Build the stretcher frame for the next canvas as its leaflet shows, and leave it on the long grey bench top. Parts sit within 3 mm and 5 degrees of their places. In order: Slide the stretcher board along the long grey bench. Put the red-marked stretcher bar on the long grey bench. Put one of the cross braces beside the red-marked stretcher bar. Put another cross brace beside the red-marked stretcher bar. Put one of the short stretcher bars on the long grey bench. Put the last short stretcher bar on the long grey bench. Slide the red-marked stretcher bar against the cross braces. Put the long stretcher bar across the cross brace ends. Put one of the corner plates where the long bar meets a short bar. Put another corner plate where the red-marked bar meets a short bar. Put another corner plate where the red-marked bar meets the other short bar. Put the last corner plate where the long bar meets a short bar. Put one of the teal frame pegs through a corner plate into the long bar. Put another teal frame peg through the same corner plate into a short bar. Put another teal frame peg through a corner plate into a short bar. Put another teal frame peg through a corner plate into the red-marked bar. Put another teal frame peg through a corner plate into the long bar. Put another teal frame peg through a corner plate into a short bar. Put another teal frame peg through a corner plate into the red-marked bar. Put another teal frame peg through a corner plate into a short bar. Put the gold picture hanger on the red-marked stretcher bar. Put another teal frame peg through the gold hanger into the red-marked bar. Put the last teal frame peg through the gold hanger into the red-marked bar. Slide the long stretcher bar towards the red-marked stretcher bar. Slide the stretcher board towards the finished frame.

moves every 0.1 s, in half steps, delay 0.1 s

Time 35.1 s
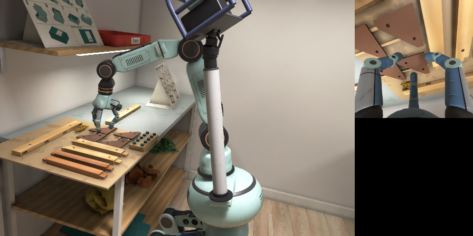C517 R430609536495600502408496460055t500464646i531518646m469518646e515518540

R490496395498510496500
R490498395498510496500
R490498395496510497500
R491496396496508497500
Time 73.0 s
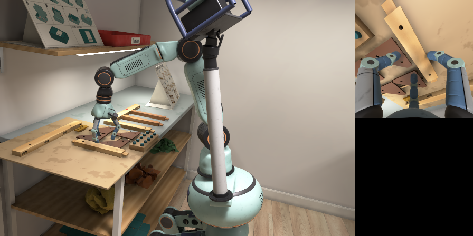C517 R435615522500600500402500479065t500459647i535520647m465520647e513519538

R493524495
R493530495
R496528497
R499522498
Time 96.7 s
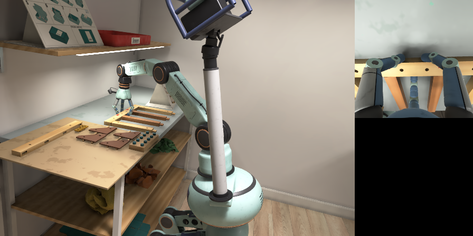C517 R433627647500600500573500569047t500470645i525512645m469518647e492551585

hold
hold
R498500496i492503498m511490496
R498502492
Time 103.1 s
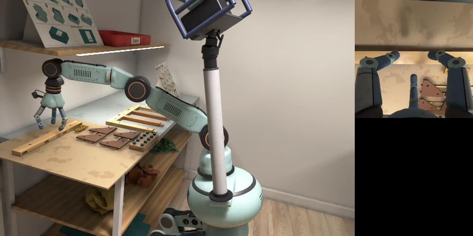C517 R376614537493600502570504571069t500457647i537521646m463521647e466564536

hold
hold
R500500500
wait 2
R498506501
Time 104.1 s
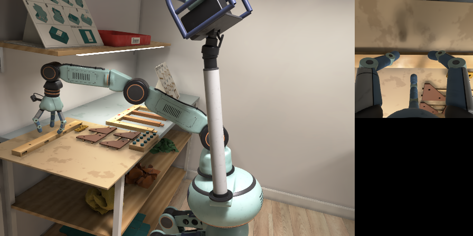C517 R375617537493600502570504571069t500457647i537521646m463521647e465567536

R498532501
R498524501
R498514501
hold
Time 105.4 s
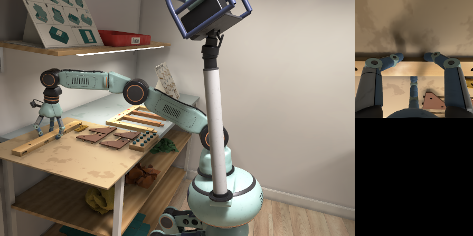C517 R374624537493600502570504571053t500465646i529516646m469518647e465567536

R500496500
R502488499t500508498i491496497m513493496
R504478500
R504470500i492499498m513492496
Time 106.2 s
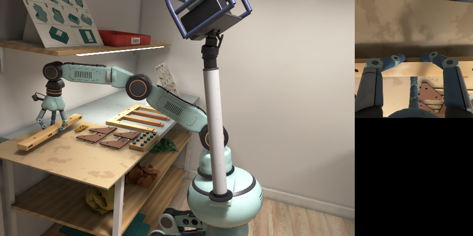C517 R376617538493600502568503573047t500470645i526511645m469518646e467562537

R569492545501458497500
R575496549503452496500
R577496552503448496500
R574496551503448496500
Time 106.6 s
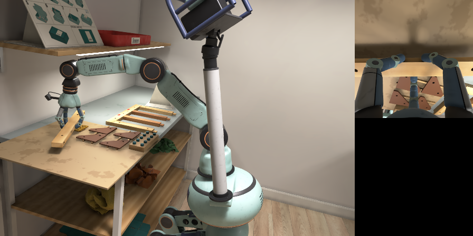C517 R392615548495600501538501592047t500470645i525512645m469518647e480544542

R574492551503450496500
R575490553501450497500
R575490553501448497500i492502498
R574492551502448495500
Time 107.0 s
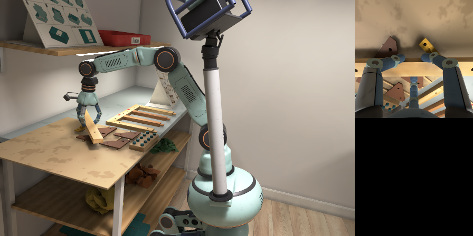C517 R409613560496600501500499600047t500470645i525512645m469518647e493531546

R574494551502450495500
R575494553501450497500
R575494553501448497500
R576496550500448496500
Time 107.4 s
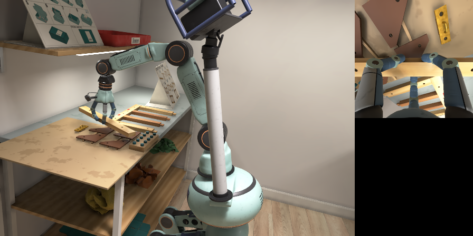C517 R425612571497600500463499593047t500470645i525513645m469518647e505524548

R574500551500448496500
R575500553501448497500
R575498553501448497500
R574498551501450497500t500503499i492503498m514493496
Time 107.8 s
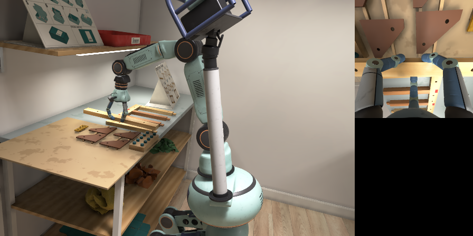C517 R442612582499600499430500572047t500470645i525513645m469518647e514519548

R574498551500448496500
R575498553500448496500
R575498553501448497500t500505499i494498498m514492496
R574500551499450498500
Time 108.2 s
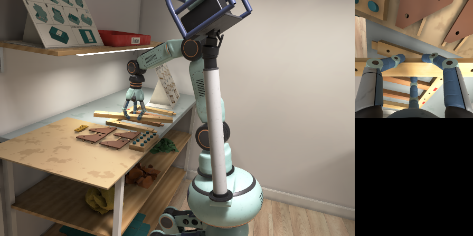C517 R459612593501600499408501540047t500470645i525513645m468518647e521516547

R575500553498448496500
R574500554500448496500
R573498552501448497500
R574498551499448498500
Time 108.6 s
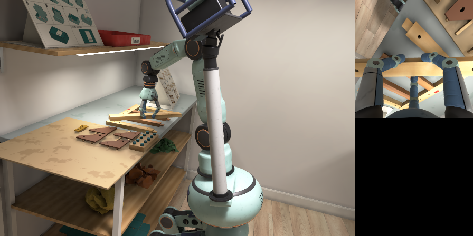C517 R475612605503600499400503502046t500471646i525512645m469518647e525515546

R575498553498448496500i492501498
R575500553498448496500
R575500553498448496500
R574502551498450496500
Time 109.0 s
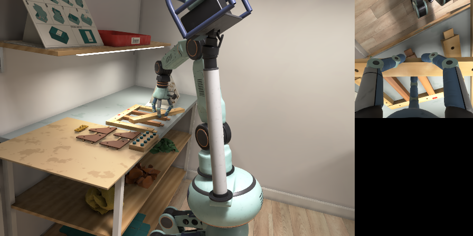C517 R492612616504600498407503464046t500471646i525512645m469518647e526515547

R570510547499454498500
R563520542499458498500
R549534533499466498500
R534548523499478498500
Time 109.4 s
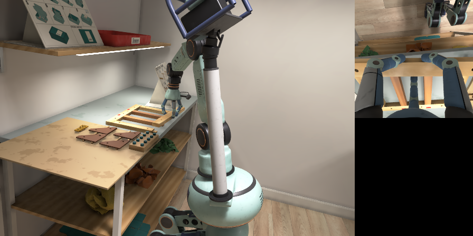C517 R507615626506600498424503435046t500471646i525512645m469518647e526516551

R522550511499488498500
R511540503i492502498m513491496
R503526501502498499500
R500514500
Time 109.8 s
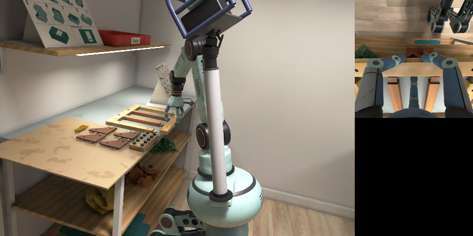C517 R511625628507600498430503429046t500471646i525512645m468518647e524517558

R499506498
R500502500
R500502500
hold
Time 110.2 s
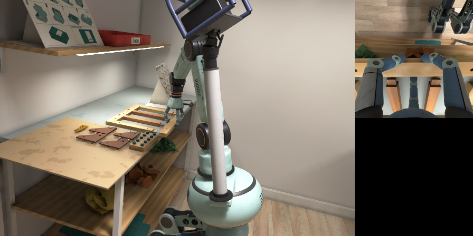C517 R511627628507600499430504429046t500471646i525513645m468518647e524518558

hold
R500500500
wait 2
R492502502500502500500
R483502502
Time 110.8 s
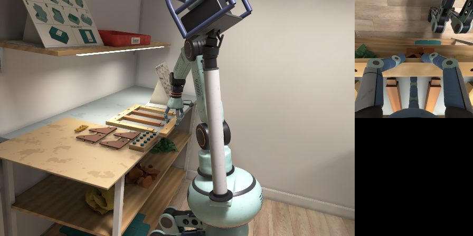C517 R510627628507600499430504429046t500471646i525513645m468518647e524518558

R480502504500502500500
R480502506
R482502505
R484502504
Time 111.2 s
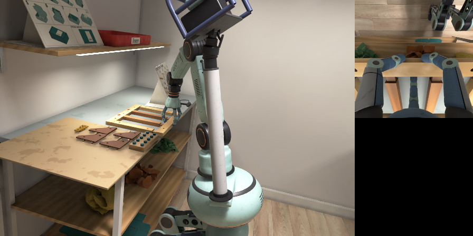C517 R506627629507600499429504430046t500471646i525513645m468518647e523518559

R486502503
R492502502
R496502500
hold
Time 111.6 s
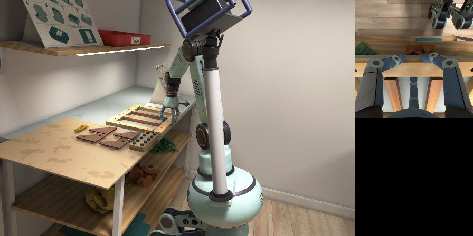C517 R504627629507600499429504430046t500471646i525513645m468518647e522519560

Ri492503499m514493496
hold
R500502500
R496502505
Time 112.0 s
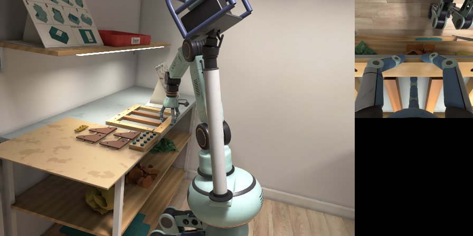C517 R504627629506600499429504430046t500471646i525513645m468518647e522519560

R490502507
R486502507
R483504507
R487504505
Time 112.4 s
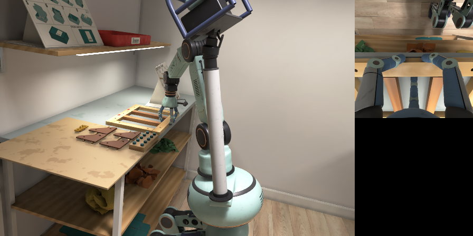C517 R502627631507600499429504430046t500471646i525513646m469518647e522519561

R490502503
hold
hold
Ri491502497m513492496
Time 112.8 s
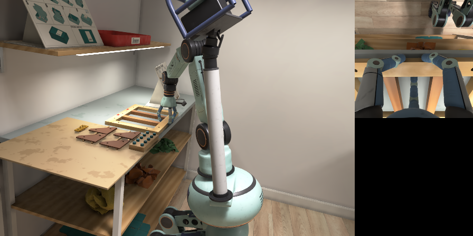C517 R500627631506600499429504430046t500471646i525513645m469518647e521520562

hold
Rt500503499i494500499m510494498
Rt500501500i498501500m504498500
Rt500499500i501501500m499501500
Rt500497500i503502500m497502500
Rt500495500i504503500m496503500
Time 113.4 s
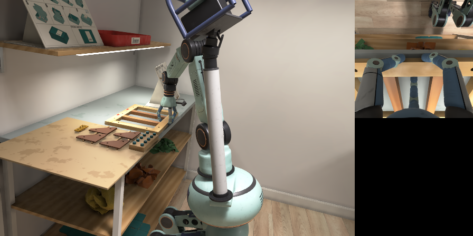C517 R500627631506600499429504430049t500470646i526513645m468519647e521520562

Rt500488500i511508501m492505500
Rt500488500m491505500
Rt500493500i506505500m491505500
Rt500499500i502502500m492504500
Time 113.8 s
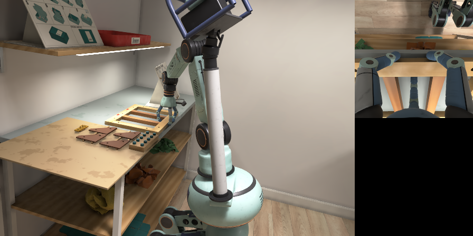C517 R500627631506600499429504430068t500457646i536520646m463522646e521520562

hold
Rt500501501m495503501
Rm496502501
hold
R500500500
R498488501m497501501
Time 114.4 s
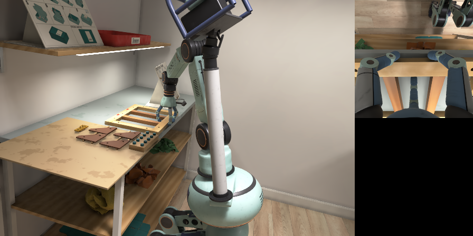C517 R500627631506600499429504430072t500458647i537521646m459524646e521520562

R498470501m498501501
R496446502m505497500
R496434502m507496500
R498456501
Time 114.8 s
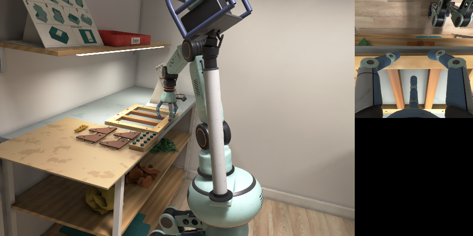C517 R500618631507600499429504430072t500458647i537521646m459524647e522519560

R500486500
hold
R500500500
hold
B500497500
B500491500
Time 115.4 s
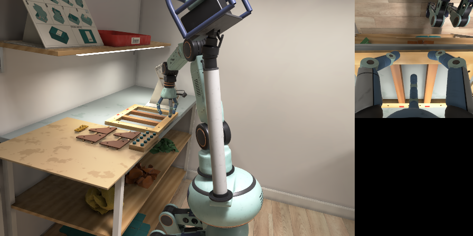C517 R500614631507600499429504430069t500458647i537521646m463521647e523518558

B500483500
R499502503498500501500 B500477501
B500473501
R501500502 B500469500
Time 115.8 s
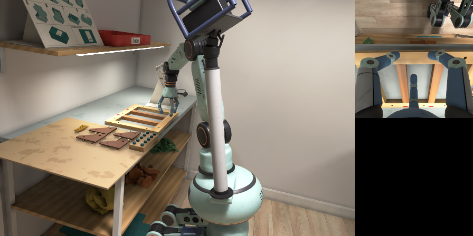C517 R501615637507600498429504430069t500458647i537521646m463521647e525518564

B500467500
B500467501
B500467501
B500469500
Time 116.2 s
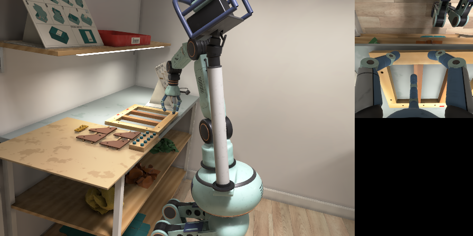C517 R505615651506600498429503430069t500458647i537521646m463521647e528518578

B500473500
B500479500
B500485500
B500491500
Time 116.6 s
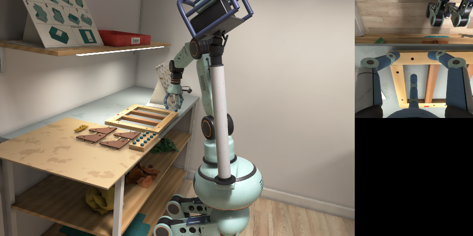C517 R508615663506600498429503430069t500458647i537521646m463521647e532518589

hold
hold
hold
hold
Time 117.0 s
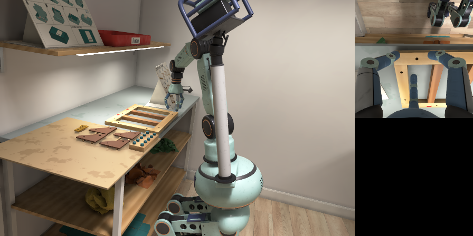C517 R509615665506600498429503430069t500458647i537521646m463521647e532518591

R500500500
hold
hold
hold
R493498490500502500500t500491500i508505501m493504500
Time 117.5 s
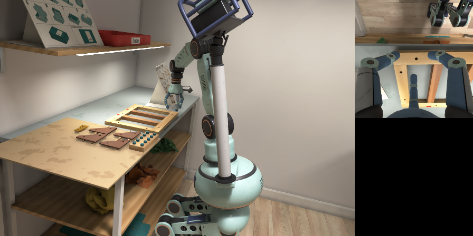C517 R508614665506600498429503430069t500458647i537521646m463521647e532518591

R482496478500504500500t500490500i509506501m492505500
R467494463500508500500i507505500
R455494449501510502500
R446496436501512502500
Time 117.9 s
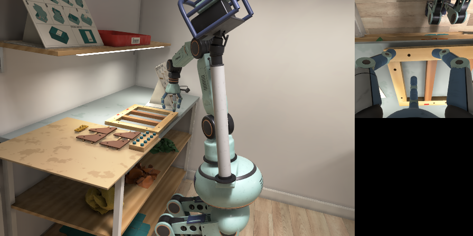C517 R503614659506600498426503433087t500449647i545526647m456526647e532517588

R439496426501514502500t500499500
R432496421501516502500
R432496421501516502500
R433496422499516503500
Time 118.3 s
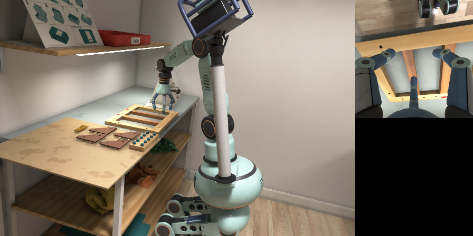C517 R489613642505600499419504441089t500448647i545527647m455526647e534515581

R433496422499516503500
R432496421499516503500
R433496422499516503500
R433496422499514503500
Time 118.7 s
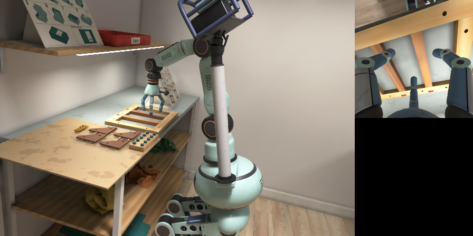C517 R475612625504600499412503452089t500448647i545527647m455526647e535515578

R432496421499514503500
R432496421499516503500
R432498421499516503500
R432498421499516503500
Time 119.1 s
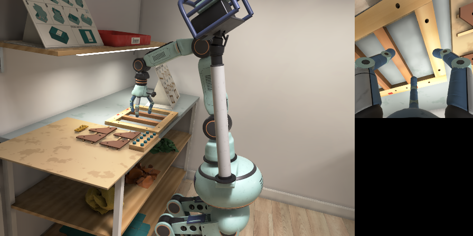C517 R460611608503600500407503462089t500448647i545527647m455526647e533515577

R433496422499516503500
R432496421499516503500
R432498421499516503500
R432498421499516503500
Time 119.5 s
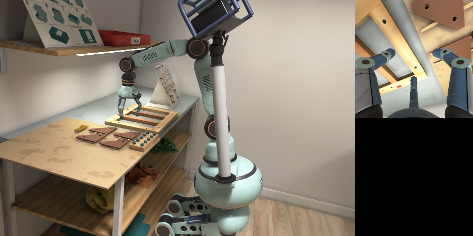C517 R445610591502600500403502474089t500448647i545527647m455526647e525518577

R434498421499514503500
R436500425499514503500
R442506431498514501500
R453516445498510501500
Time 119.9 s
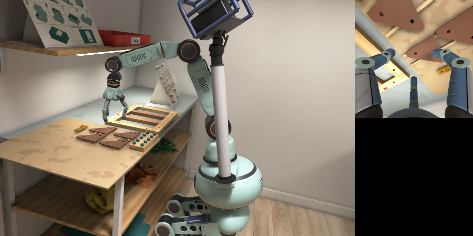C517 R431610574501600500401501485089t500448647i545527647m455526647e515523574

R469524462499506503500
R484524481499504503500
R495518494
R500514500
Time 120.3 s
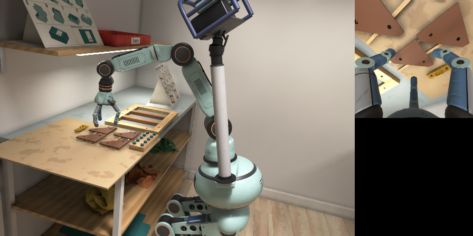C517 R425614567500600500401500490089t500448647i545527647m455526647e508527572

R501508502
R501504502
hold
hold
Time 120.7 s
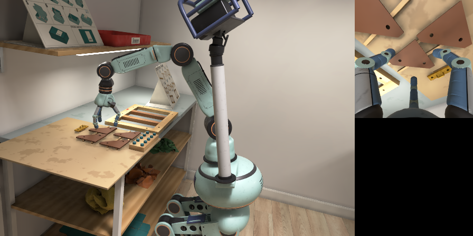C517 R425616567500600500401500490089t500448647i545527647m455526647e507527572

hold
R500512500i500499500
R500524500500502500500
R498534501
R499536503500502500500
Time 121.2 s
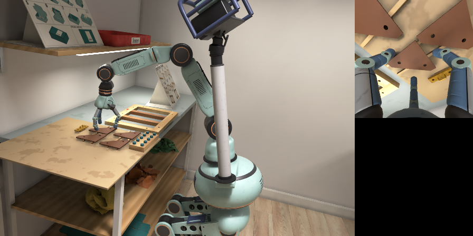C517 R425620567500600500400500491089t500448647i546526647m455526647e507528572

R501530502
R500522500
hold
R500502500
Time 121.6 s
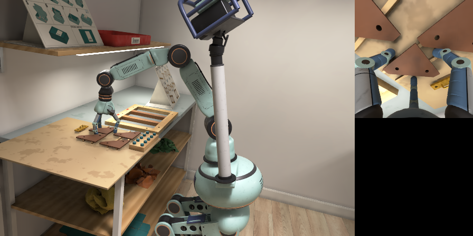C517 R425625568500600500400500491089t500448647i546526647m455526647e504529572

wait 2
Rt500506500i495497500m505497500
Rt500512500i490494500m510494500
Rt500512500i490494500
Rt500512500i489494500m510494500
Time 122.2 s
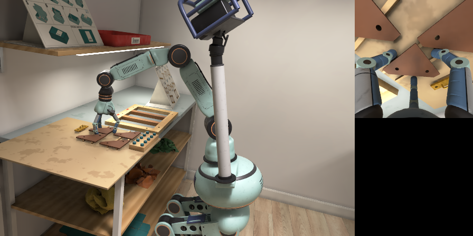C517 R425625568500600500400500491079t500454647i541523647m458524647e505529572

Rt500506500i495498500m509495500
Rt500502499i498499499m503498499
Rt500505498i494496498m507496498
Rt500506498i492495498m508495498
hold
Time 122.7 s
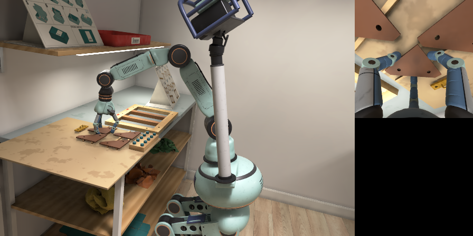C517 R425625568500600500400500491066t500461647i535520647m463522647e505529572

R500494500i493496499
R500484500i493497499
R500472500
R503464501
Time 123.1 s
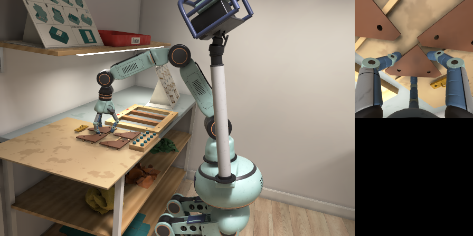C517 R425624568500600500400500491065t500461647i535520647m463522647e505529572

R514462506
R532464513
R554474521
R574482529
